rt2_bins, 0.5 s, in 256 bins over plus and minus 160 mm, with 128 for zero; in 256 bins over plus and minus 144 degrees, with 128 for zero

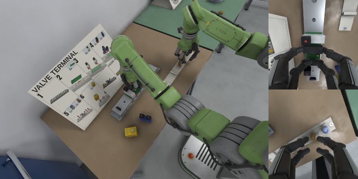R 431 -175 46, 0 0 -100, -48 -87 0, 19, tips 18 -18 146, 18 17 145, -18 16 145, -18 -18 145. L 553 107 64, 0 3 -100, -100 0 0, 47, tips 18 30 146, 18 -32 146, -18 -6 146, -18 3 146. Base. Camera 228 330 699, 42 -28 -86, -77 -61 -18

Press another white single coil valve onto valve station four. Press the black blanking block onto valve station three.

0 127 128 124 128 128 128 202 128 122 130 128 137 131 128 137 131 128 121 131 128 128 115 128 128 128 190 128 128 128 128 128 128 128 128 128 128 128 128 128 128 128
